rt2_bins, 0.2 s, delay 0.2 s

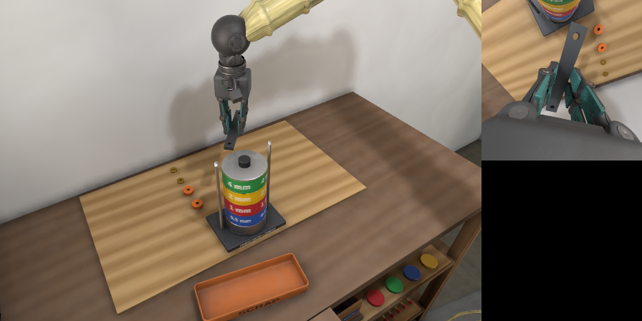R 722 -398 212, 1 0 -100, 100 1 1, 24. Base. Camera 552 348 748, 16 -74 -65, -98 -18 -3

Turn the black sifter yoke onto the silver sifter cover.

0 122 147 149 128 128 100 226 128 128 128
